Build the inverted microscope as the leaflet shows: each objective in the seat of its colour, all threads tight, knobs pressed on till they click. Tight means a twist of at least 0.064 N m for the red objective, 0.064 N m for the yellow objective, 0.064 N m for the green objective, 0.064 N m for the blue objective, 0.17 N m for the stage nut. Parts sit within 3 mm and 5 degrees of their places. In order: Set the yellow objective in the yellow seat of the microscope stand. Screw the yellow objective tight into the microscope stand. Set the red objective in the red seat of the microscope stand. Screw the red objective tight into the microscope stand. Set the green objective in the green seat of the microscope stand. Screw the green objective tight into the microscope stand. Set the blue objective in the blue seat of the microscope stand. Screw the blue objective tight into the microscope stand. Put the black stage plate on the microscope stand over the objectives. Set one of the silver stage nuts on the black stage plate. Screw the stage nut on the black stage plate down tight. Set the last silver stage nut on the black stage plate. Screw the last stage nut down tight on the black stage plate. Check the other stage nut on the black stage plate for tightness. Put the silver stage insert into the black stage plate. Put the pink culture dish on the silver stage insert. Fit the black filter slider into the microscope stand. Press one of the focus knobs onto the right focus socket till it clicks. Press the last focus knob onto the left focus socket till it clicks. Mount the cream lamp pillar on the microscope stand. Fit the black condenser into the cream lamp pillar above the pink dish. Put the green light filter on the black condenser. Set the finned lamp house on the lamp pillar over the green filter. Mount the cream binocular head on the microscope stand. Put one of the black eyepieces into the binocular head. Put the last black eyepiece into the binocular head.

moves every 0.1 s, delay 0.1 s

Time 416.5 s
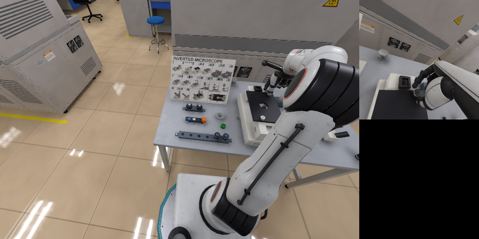C554 R635639405499600500560501580001t503550677i540582678m509563608r487557596l470557586e566544294

Rt505507500i495493499
Rt506504500
Rt506503500i497497499
Rt507502500i497498499
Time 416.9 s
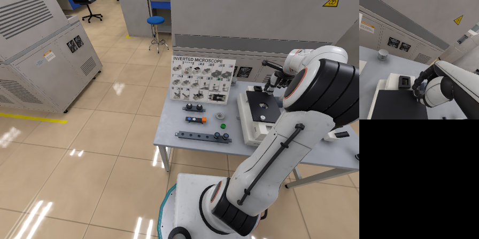C554 R635639405499600500560501580000t505553677i537579678m509563608r487557596l470557586e566544294

Rt508501500i495499499
Rt510500499i494499498
Rt511501499i492499498
Rt512502498i492498498
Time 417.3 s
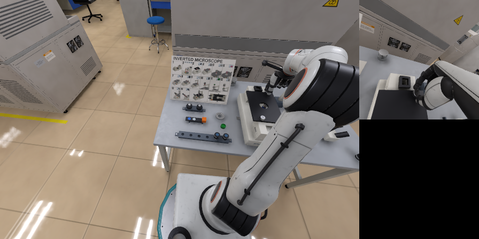C554 R635639405499600500560501580004t511547677i530584678m509563608r487557596l470557586e566544294

Rt512504499i493497499
Rt510505499i496495499
Rt506501500i498500500
Rt504498500i499503500
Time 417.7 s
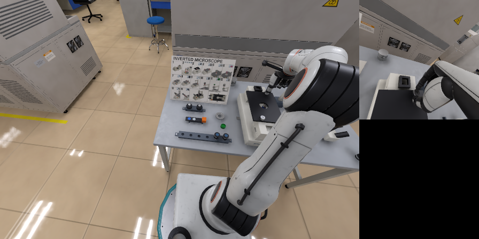C554 R636639405499600500560501580009t520544677i523586679m509563608r487557596l470557586e566544294

Rt503496499i499504499
Rt498497499i501503499
Rt490500500i508501500
Rt483505500i514497500
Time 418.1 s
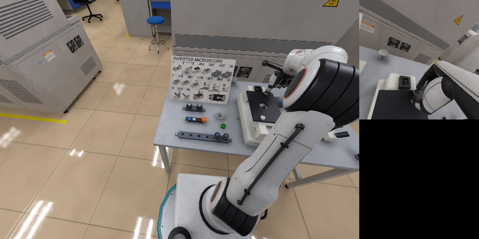C554 R635639405499600500560501580014t519541676i525590678m509563608r487557596l470557586e566544294

Rt483509500i515492500
Rt490509500i509492500
Rt499508500i502492500
Rt505508500i497493499
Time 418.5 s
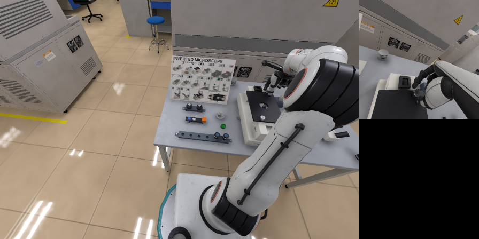C554 R635639405499600500560501580001t502550677i540582678m509563608r487557596l470557586e566544294

Rt506507500i496493499
Rt506504500i497497499
Rt506503500i496497499
Rt507502499i495498498
Rt509501499i494499498
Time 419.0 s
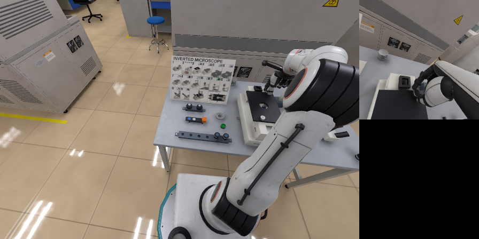C554 R635639405499600500560501580000t505552677i537580678m509563608r487557596l470557586e566544294

Rt511501498i493499498
Rt512502499i492498499
Rt512503499i493497499
Rt511505499i495496499
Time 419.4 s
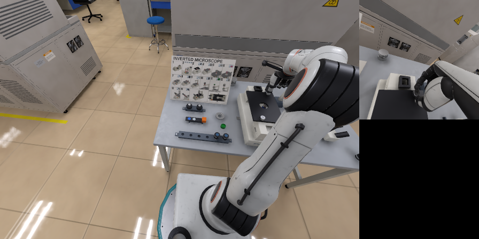C554 R635639405499600500560501580006t514546677i527585678m509563608r487557596l470557586e566544294

hold
Rt504499499i498501499
Rt503496499i499504499
Rt501496500i499504500
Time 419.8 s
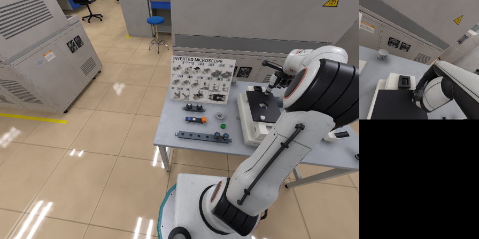C554 R635639405499600500560501580010t521544677i522587678m509563608r487557596l470557586e566544294

Rt494498500i505503500
Rt486503500i512498500
Rt482508500i516493500
Rt487510500i512491500
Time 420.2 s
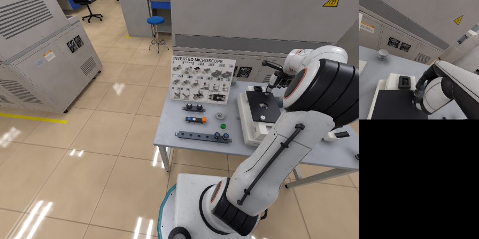C554 R635639405499600500560501580011t512543677i532588678m509563608r487557596l470557586e566544294

Rt495509500i505493500
Rt502508499i498493499
Rt506507500i496493499
Rt506504500i496496499
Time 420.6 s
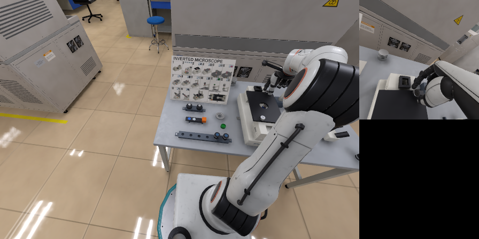C554 R635639405499600500560501580000t504553676i538579678m509563608r487557596l470557586e566544294

Rt506503500
Rt507502499i496498498
Rt509501499i495499498
Rt510501499i493499498
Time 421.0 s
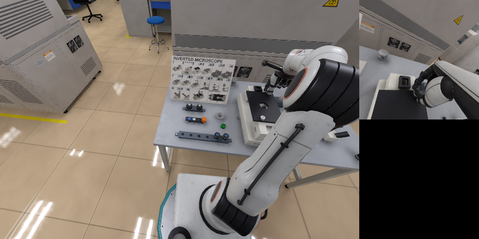C554 R635639405499600500560501580000t506551677i535581678m509563608r487557596l470557586e566544294

R499499499t511501499i492498499
Rt512502499i493497499
Rt511504499i493496499
Rt509505499
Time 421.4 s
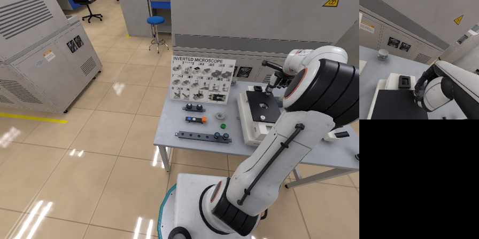C554 R635639405499600500560501580007t516546677i526586678m509563608r487557596l470557586e566544294

Rt505500500i497501500
Rt503497499i499503499
Rt502496499i500504499
Rt497497500i503503500
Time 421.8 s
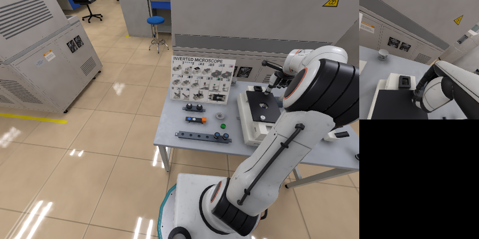C554 R635639405499600500560501580011t522543676i522588678m509563608r487557596l470557586e566544294

Rt489501500i510501500
Rt483506500i515495500
Rt484510500i515492500
Rt492509500i508492500
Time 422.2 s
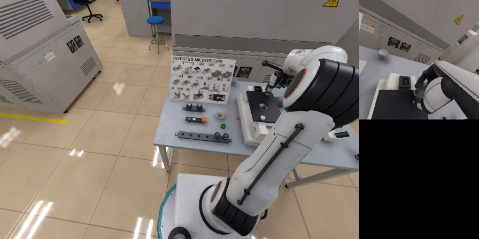C554 R635639405499600500560501580011t511543677i533588678m509563608r487557596l470557586e566544294

Rt500508499i500493499
Rt505507500i496493499
Rt505506500i495494499
Rt506503500i497497499
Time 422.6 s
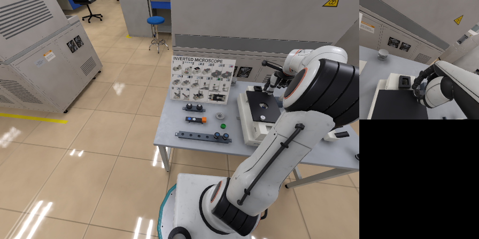C554 R635639405499600500560501580000t504553677i538579678m509563608r487557596l470557586e566544294

Rt506502500i496498499
Rt508501499i495499498
Rt509501499i494499499
Rt511501499i493499499
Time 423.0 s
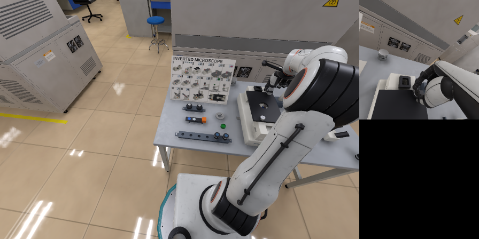C554 R635639405499600500560501580001t507550677i534582678m509563608r487557596l470557586e566544294

Rt512502499i493498499
Rt512503498i493497498
Rt510505498i495496498
hold
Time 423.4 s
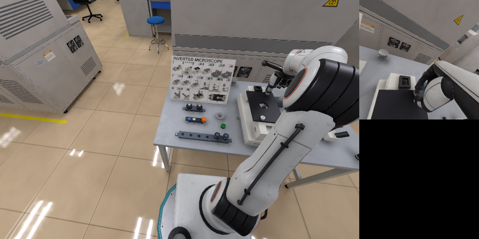C554 R635639405499600500560501580007t517545677i525586678m509563608r487557596l470557586e566544294

Rt503499500i498502500
Rt502496500i499505500
Rt500496500i501504500
Rt492499500i507502500
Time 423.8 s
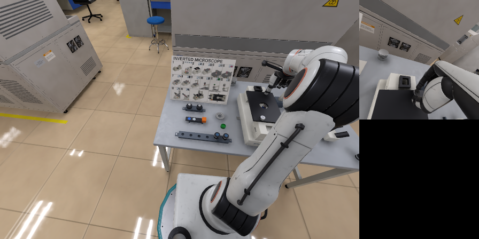C554 R635639405499600500560501580012t522542676i522589678m509563608r487557596l470557586e566544294

Rt485504500i513497500
Rt483509500i516492500
Rt489509500i511491500
Rt497508500i503492500
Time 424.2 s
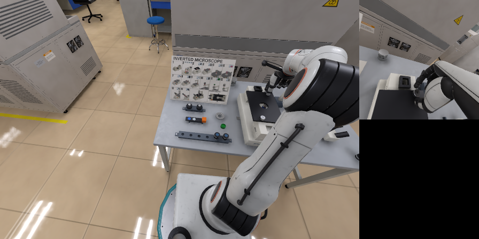C554 R635639405499600500560501580008t507545677i536587678m509563608r487557596l470557586e566544294

Rt503507500i497493499
Rt505507499i495493498
Rt505504500i496497499
Rt506503500
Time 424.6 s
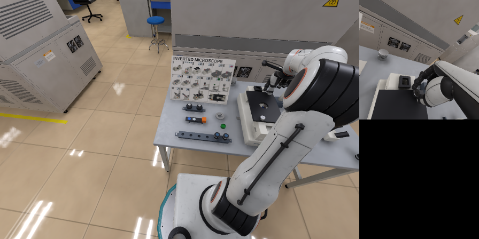C554 R635639405499600500560501580000t505553677i538579678m509563608r487557596l470557586e566544294

Rt507501500i496499499
Rt509501499i495499498
Rt510501498i493499498
Rt511502499i492498499
